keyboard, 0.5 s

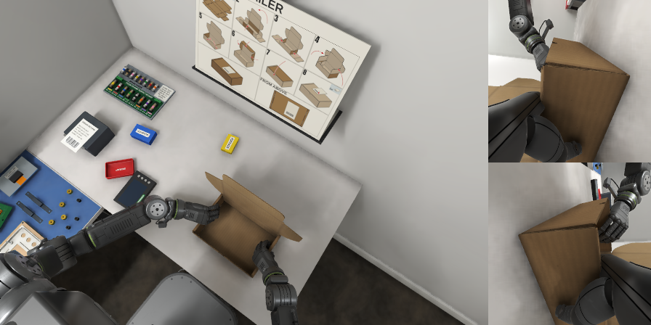R 78 1081 115, 36 79 50, -82 2 58, 8, tips 13 28 104, 18 48 105, 3 48 105, -11 50 102, -23 52 91. L -106 1074 248, 52 73 44, -79 23 56, 5, tips 10 -29 104, 16 -45 103, 3 -47 104, -11 -50 103, -24 -53 92. Base. Camera 1112, 0 93 37, 100 0 0

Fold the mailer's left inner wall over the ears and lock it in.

R> x1 thumb 0 1 1 index -1 1 1 middle 0 2 1 L> f1 k3 x5 thumb 2 0 -1 little -1 1 -1
